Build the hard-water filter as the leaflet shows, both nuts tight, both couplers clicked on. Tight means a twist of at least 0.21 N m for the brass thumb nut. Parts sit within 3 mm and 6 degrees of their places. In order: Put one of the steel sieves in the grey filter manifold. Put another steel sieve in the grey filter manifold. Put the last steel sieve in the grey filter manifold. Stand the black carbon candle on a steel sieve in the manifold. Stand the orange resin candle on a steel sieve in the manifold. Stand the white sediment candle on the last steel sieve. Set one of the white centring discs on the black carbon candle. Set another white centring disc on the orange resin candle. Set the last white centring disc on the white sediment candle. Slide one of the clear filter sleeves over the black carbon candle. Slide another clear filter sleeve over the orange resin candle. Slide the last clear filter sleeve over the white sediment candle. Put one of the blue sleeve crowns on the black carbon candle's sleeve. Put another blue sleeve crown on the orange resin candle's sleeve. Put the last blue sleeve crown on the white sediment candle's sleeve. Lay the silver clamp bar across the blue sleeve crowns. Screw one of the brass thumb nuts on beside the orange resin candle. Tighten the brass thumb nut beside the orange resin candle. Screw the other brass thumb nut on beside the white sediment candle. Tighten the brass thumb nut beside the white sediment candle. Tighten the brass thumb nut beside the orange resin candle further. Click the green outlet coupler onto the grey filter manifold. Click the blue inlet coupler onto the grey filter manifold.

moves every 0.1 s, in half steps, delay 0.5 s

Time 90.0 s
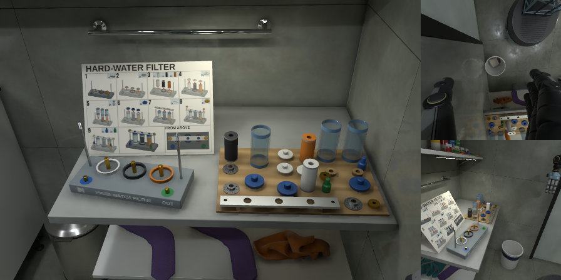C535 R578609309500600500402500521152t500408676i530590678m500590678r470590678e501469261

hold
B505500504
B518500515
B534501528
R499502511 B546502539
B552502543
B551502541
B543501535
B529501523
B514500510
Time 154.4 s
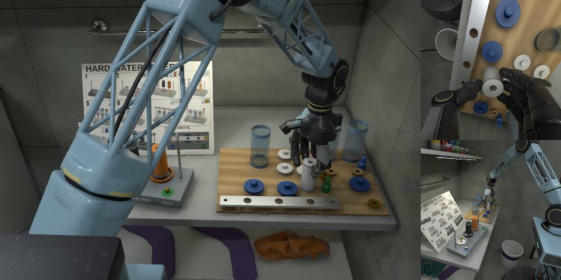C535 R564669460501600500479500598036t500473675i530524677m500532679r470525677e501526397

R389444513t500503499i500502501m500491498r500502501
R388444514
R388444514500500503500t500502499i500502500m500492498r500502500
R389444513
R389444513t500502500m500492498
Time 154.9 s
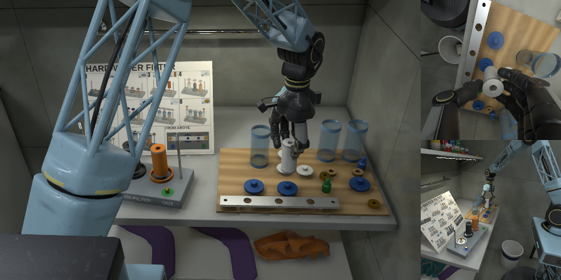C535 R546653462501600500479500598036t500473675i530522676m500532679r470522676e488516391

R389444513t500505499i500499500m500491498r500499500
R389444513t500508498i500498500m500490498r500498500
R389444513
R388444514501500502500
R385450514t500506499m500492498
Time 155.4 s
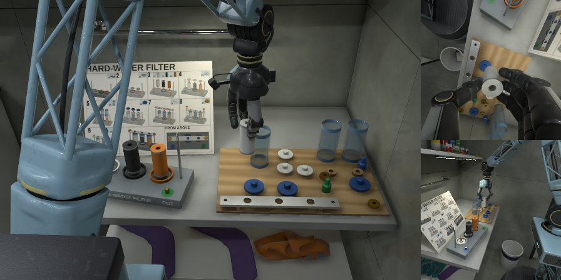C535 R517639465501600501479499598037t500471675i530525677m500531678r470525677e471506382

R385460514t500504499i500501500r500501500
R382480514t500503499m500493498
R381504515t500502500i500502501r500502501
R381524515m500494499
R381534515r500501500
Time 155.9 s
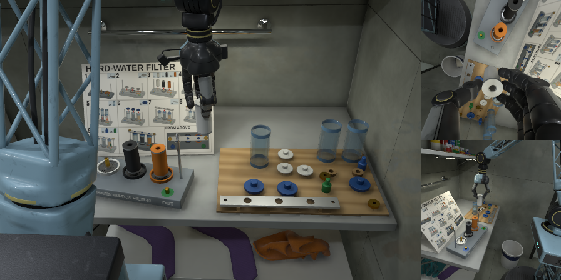C535 R488624469501600501479499598036t500472675i530523677m500531679r470523677e458500372

R382538514m500494499
R382538514501500502500t500503499i500501500r500501500
R385540514t500502499m500495499
R385540514
R401550511501500502500
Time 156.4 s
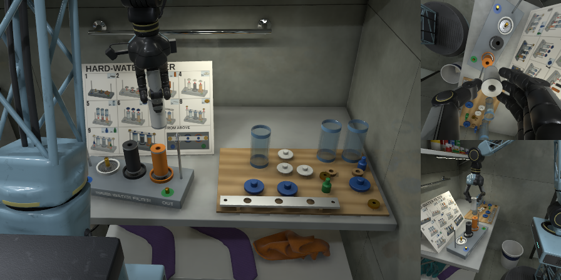C535 R457624472501600501479499598037t500470676i530525678m500531678r470525678e450498370

R428564507t500504499m500494499
R456570503t500505499i500499500r500499500
R473564502t500506499m500493499
R484550503
R488534502t500504499m500494499
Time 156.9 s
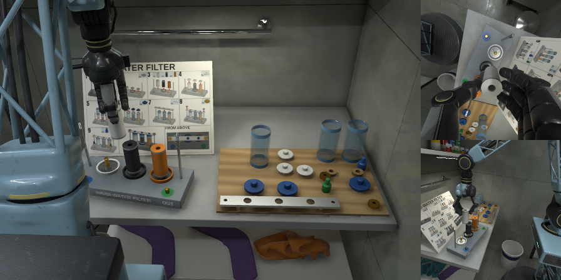C535 R427634476501600501479499598037t500470676i530526678m500531679r470526678e443501379

R493518501t500503499m500494498r500501500
R497508500t500502499i500501500
Rm500495498
Rt500502500r500501500
Rt500503499m500494499
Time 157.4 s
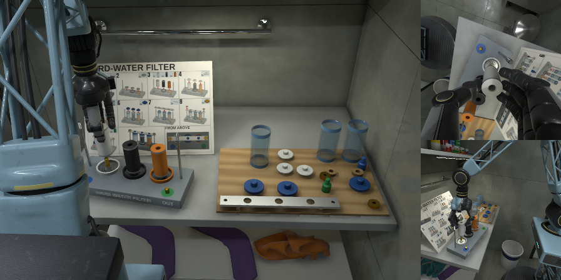C535 R417650477500600501479499598037t500471676i530525678m500531679r470525678e439506389

Rt500505499i500499500m500493499r500499500
hold
Rt500506499
Rt500505499m500494499
R501502502t500503499m500495499
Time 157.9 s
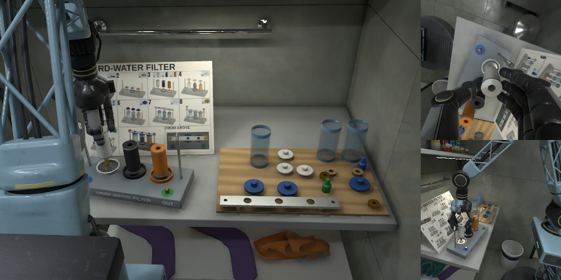C535 R417651477500600502479498598037t500470676i530526678m500530678r470526678e438507391

R503508503t500502499i500501500r500501500
R504512502498500501500
R503514500m500495499
R500514500
R499516498t500504499m500494498
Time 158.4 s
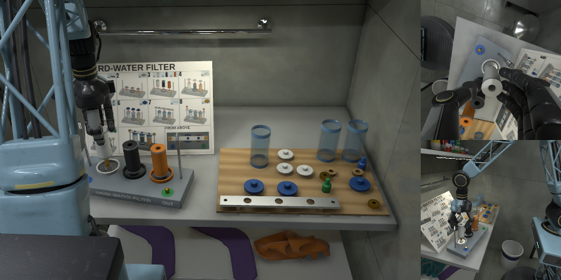C535 R417651477500600502479498598037t500471676i530525678m500531679r470525678e438507391

R500522500i500499500m500493498r500499500
R500528500
R500528500t500505499
R500520500
R500512500m500494499
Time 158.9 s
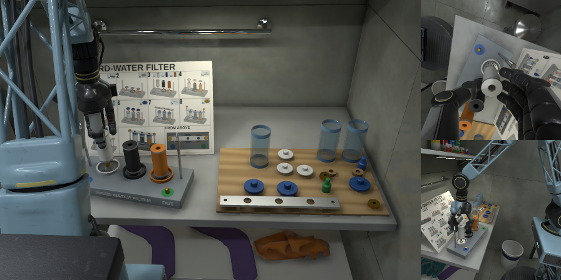C535 R417655477500600501479499598037t500470676i530526678m500531679r470526678e439508393

Rt500504499
Rt500503499i500501500m500495499r500501500
hold
hold
R500502500t500501500m500497499
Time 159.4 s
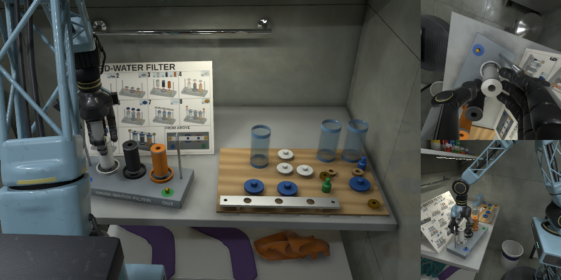C535 R417661477500600501479499598037t500470676i530525678m500530679r470525678e438510397

Rt500501500i500499500m500500501r500499500
Rt500499500i500500499m500501500r500500499
R501500502i500501500m500501500r500501500
Rt500499500i500502500m500501499r500502500
R501494502t500498500m500501500
R500476500t500495500i500506500m500505500r500506500
R504454502t500492500i500510501m500507500r500510501
R529442504i500510500r500510500
R560442507500502500500m500502499
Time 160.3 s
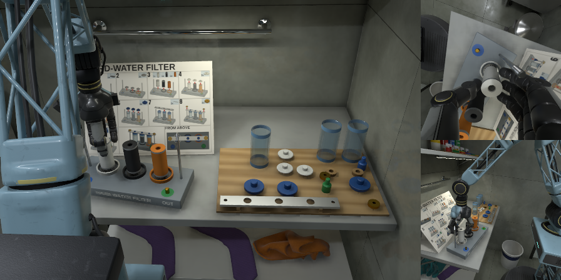C535 R417661478500600501479499598040t500469676i530526678m500532679r470526677e438511398

R595458512i500503500r500503500
R618474517500502500500
R626488518500504500500
R628490517
R628488517502502499500
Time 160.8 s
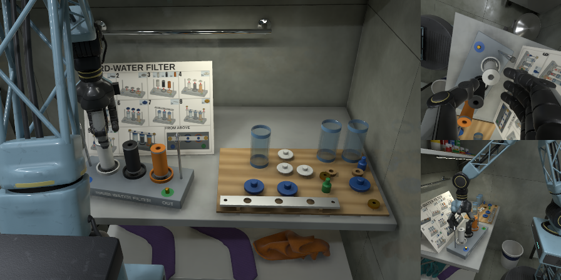C535 R421652478500600501479499598053t500462676i530536678m500538679r470536678e440508393

R627488520502502499500
R626494518502504499500
R628500517
R628506517500504500500
R626510518
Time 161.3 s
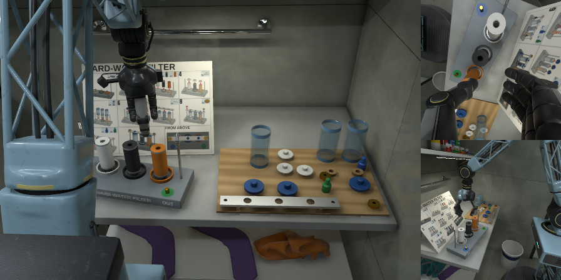C535 R451646482499600502481498598054t500461676i530538678m500538678r470538678e450506390

R626512518502504499500
R626512515
R626510515
R626512518502502499500
R623512518502504499500
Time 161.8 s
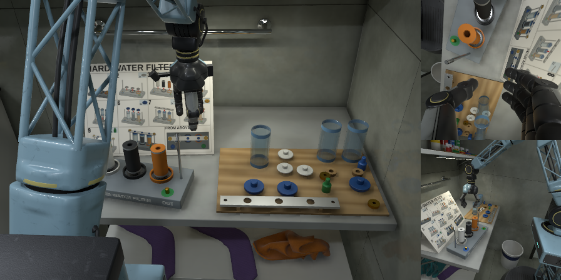C535 R484646487499600502484498599054t500461676i530538678m500538678r470538678e462509393

R619512516503504500500
R616512516
R612520514502502499500
R597550514502504499500
R576582510
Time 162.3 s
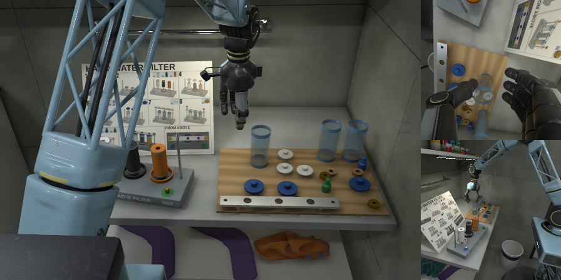C535 R517649492499600503486497599054t500461676i530538678m500538678r470538678e476517400

R556602508
R539600504
R524580504
R514552501
R506524501
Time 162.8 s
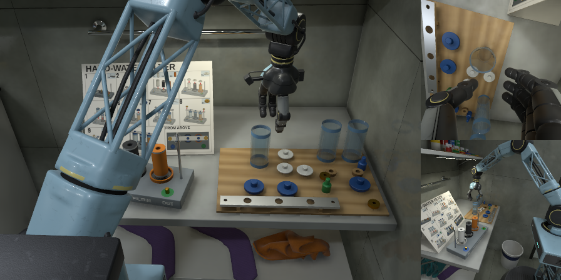C535 R545657496498600504489496599054t500461676i530538678m500538678r470538678e492529407

R502510499
R500502500502500499500
hold
hold
hold
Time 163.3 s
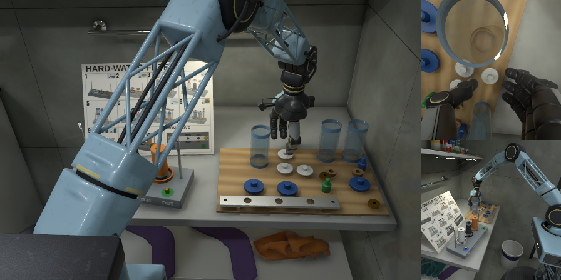C535 R553677497499600504489496599054t500461676i530538678m500538678r470538678e502542414

hold
R500504500t500504500i500496500m500497500r500497500
R498510501t500506500i500495500m500495500r500495500
R498514501i500495500r500495500
R498514501t500506500i500495500m500495500r500495500
R500514500i500496500m500495500r500495500
R500516500t500504499i500498500m500498500r500498500
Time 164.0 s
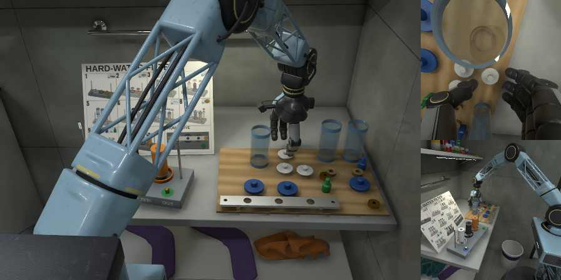C535 R553677497499600505489495599054t500461676i530538678m500538678r470538678e502542414

R500520500t500501500i500499500
R500522500i500499500m500499500r500499500
hold
R500504500
hold
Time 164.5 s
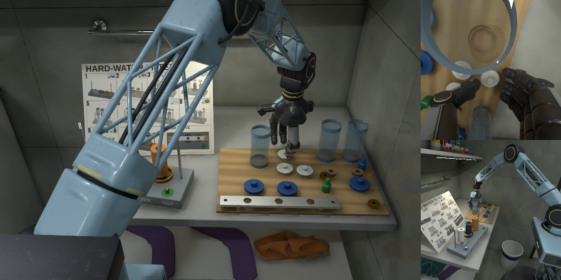C535 R553681497499600505489495599040t500468676i530531678m500531678r470531678e502544416

hold
hold
hold
hold
hold
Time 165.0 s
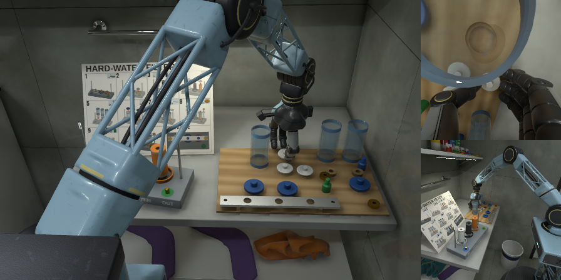C535 R553684497499600505489495599037t500469676i530529678m500529678r470529678e503546417

Rt500503500i500497500m500498500r500498500
Rt500507500i500494500m500494500r500494500
Rt500510500i500491500m500491500r500491500
Rt500501499i500494500m500493500r500494500
Rt500502499i500501500m500500499r500502500
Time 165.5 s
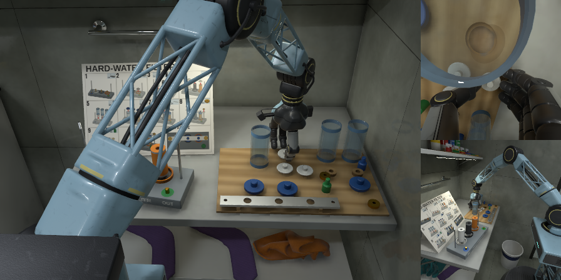C535 R553684497499600505489495599037t500469676i530529678m500529678r470529678e503546417

Rt500503498i500502500m500500499r500503500
Rt500505498i500502499m500500499r500502499
Rt500508498i500497499m500496499r500496499
Ri500496499
hold
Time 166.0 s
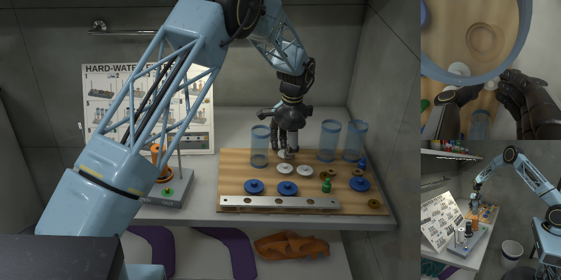C535 R553684497499600505489495599027t500474676i530521678m500524679r470522678e503546417

R500500500
hold
R500498500
R500496500
R500488500
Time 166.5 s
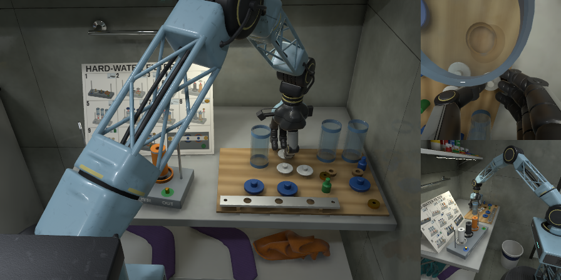C535 R553684497499600505489495599025t500477675i530521677m500526678r470521677e503546417

R500468500
R499440498
R493406498
R487384497
R476378496
R462392492
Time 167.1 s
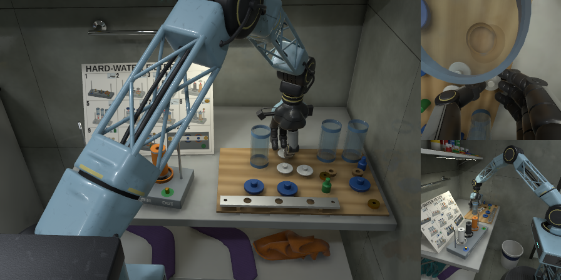C535 R553683497499600505489495599025t500478675i530520677m500526678r470520677e503545416

R440424487
R419454483497500500500
R411478483
R407486481
R400488479
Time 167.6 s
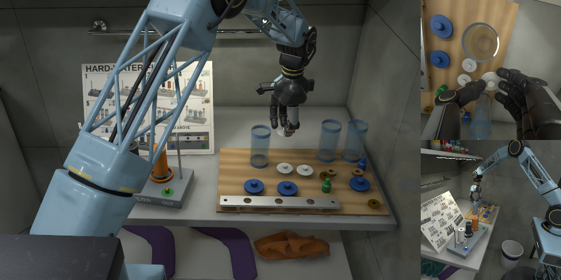C535 R551659497500600505489495599024t500478675i530520677m500526678r470520677e497533409

R391488478
R383488477
R379486475
R375486473
R373486475498500501500
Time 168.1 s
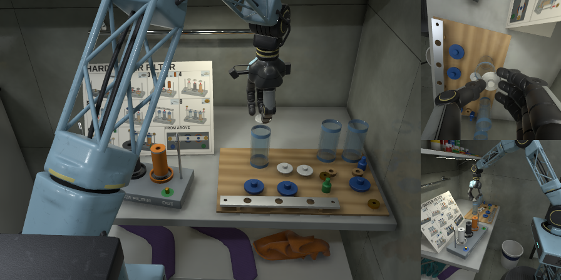C535 R531647493500600504489496599024t500478675i530520677m500526678r470520677e484520401

R373486475
R376486475496500501500
R376490475
R376498475
R376508475
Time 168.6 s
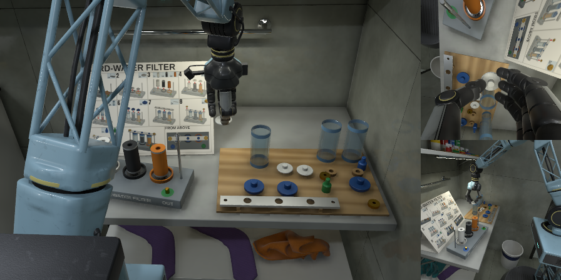C535 R501644486500600504489496599024t500478675i530520677m500526678r470520677e469510393

R382516475
R391518478
R407516481
R425516484
R446518487
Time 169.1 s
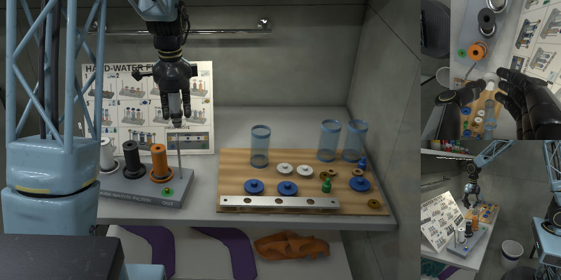C535 R468642479501600503490497599024t500478675i530520677m500526678r470520677e455504385

R468520493
R485518497
hold
R500504500
hold
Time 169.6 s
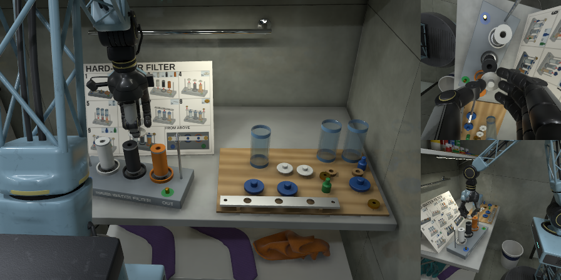C535 R442646474501600502490498599024t500478675i530520677m500526678r470520677e447503383

hold
hold
R502504499498500501500
R502510499
R502514499
